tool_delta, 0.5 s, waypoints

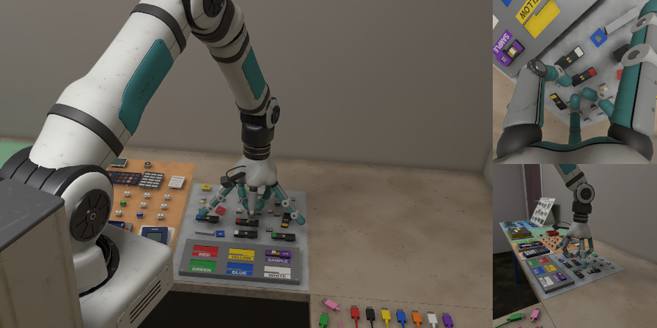R 49 779 1038, -1 99 -10, 8 10 99, 25, tips 0 -20 132, 111 -36 131, 12 17 133, -12 17 133, -111 -36 131. Base. Camera 822, 2 53 85, 100 -4 0

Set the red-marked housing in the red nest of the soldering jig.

R513514534500500501501t500500500i503499497m500500500r500500500l497499497 B500500500
